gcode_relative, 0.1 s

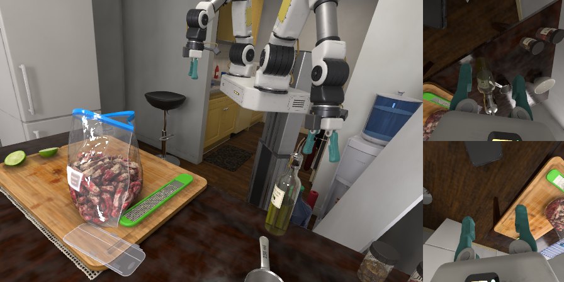R 338 47 327, 0 0 -100, 0 100 0, 72. L 75 521 220, -3 24 -97, -7 97 24, 72. Camera 483 935 432, -26 -88 -39, -97 23 12

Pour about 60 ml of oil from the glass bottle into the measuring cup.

T2 G91 G1 X0.0 Y0.0 Z-10.0 A1.5 B-2.7 C0.0 S72.0
